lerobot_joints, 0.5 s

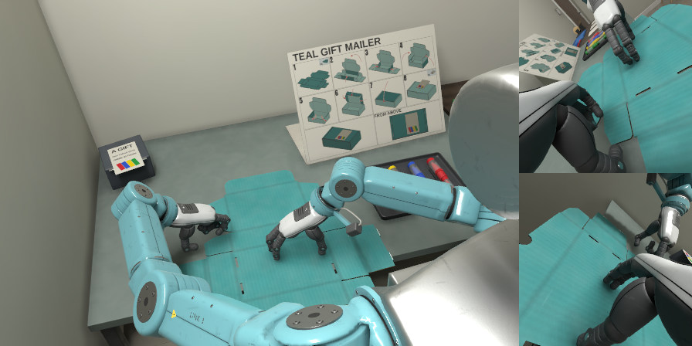R joints 54 -4 -61 68 51 -63 -19, 467 130 870, -1 -3 -100, 27 96 -3, 84, tips 15 -3 124, 21 96 125, 4 96 125. L joints 55 32 -28 44 85 -82 -86, 561 316 871, 3 -10 -99, -25 96 -10, 31, tips 16 -14 112, 16 -76 108, 6 -44 74. Torso joints 343. Base. Camera -122 323 1666, 73 -15 -67, -27 -96 -7
{"right_j1.pos": 54.5, "right_j2.pos": -4.1, "right_j3.pos": -61.4, "right_j4.pos": 67.6, "right_j5.pos": 50.9, "right_j6.pos": -63.4, "right_j7.pos": -19.0, "right_grip.pos": 87, "right_thumb_x.pos": 15.1, "right_thumb_y.pos": -2.8, "right_thumb_z.pos": 124.1, "right_index_x.pos": 21.1, "right_index_y.pos": 96.0, "right_index_z.pos": 125.4, "right_middle_x.pos": 4.1, "right_middle_y.pos": 96.3, "right_middle_z.pos": 125.0, "left_j1.pos": 54.9, "left_j2.pos": 32.3, "left_j3.pos": -28.3, "left_j4.pos": 43.8, "left_j5.pos": 84.6, "left_j6.pos": -82.0, "left_j7.pos": -85.7, "left_grip.pos": 32, "left_thumb_x.pos": 15.6, "left_thumb_y.pos": -14.1, "left_thumb_z.pos": 111.6, "left_index_x.pos": 16.1, "left_index_y.pos": -75.6, "left_index_z.pos": 107.8, "left_middle_x.pos": 6.3, "left_middle_y.pos": -43.9, "left_middle_z.pos": 74.1, "t1.pos": 343.3, "forward.pos": 0.0, "left.pos": 0.0, "turn_left.pos": 0.0}

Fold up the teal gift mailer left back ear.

{"right_j1.pos": 53.9, "right_j2.pos": -4.4, "right_j3.pos": -61.6, "right_j4.pos": 65.9, "right_j5.pos": 50.9, "right_j6.pos": -62.0, "right_j7.pos": -20.2, "right_grip.pos": 87, "right_thumb_x.pos": 15.2, "right_thumb_y.pos": -2.7, "right_thumb_z.pos": 124.1, "right_index_x.pos": 21.1, "right_index_y.pos": 96.2, "right_index_z.pos": 125.3, "right_middle_x.pos": 4.2, "right_middle_y.pos": 96.5, "right_middle_z.pos": 125.0, "left_j1.pos": 55.2, "left_j2.pos": 32.1, "left_j3.pos": -28.4, "left_j4.pos": 43.1, "left_j5.pos": 84.6, "left_j6.pos": -82.0, "left_j7.pos": -86.1, "left_grip.pos": 26, "left_thumb_x.pos": 16.1, "left_thumb_y.pos": -18.9, "left_thumb_z.pos": 106.6, "left_index_x.pos": 16.2, "left_index_y.pos": -74.2, "left_index_z.pos": 107.7, "left_middle_x.pos": 6.3, "left_middle_y.pos": -42.9, "left_middle_z.pos": 74.1, "t1.pos": 343.2, "forward.pos": 0.0, "left.pos": 0.2, "turn_left.pos": 0.0}
